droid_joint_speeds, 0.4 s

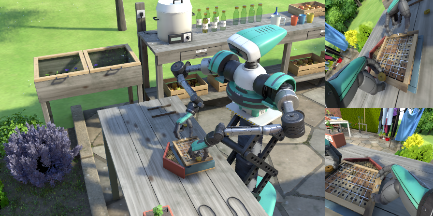R joints 62 63 -85 137 14 -64 115, 423 -91 97, 21 46 -86, 95 -30 8, 52, tips 16 14 124, 24 80 125, 6 80 125, -10 40 66, -21 39 60. L joints 98 54 -106 107 92 -39 -8, 485 105 102, 1 0 -100, -51 86 0, 34, tips 15 -22 125, 23 -71 126, 6 -71 126, -10 -41 65, -22 -39 58. Torso joints 278. Base. Camera 1414 1174 1263, -48 -71 -52, -82 57 -4

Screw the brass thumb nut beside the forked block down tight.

[0.00, 0.00, 0.00, 0.00, 0.00, 0.01, 0.00, 0.43, 0.000, -0.003, 0.000, 0.000, 0.000, 0.000, 0.000, 0.000, 0.000, 0.000, 0.000, 0.000, 0.000, 0.000, 0.000, -0.42, -0.03, 0.44, 0.40, -1.59, -0.78, 2.48, 0.65, 0.000, 0.000, 0.000, 0.000, 0.000, 0.000, 0.000, 0.000, 0.000, 0.000, 0.002, 0.002, 0.002, 0.000, 0.002, 0.001, 0.000, 0.000, 0.000]
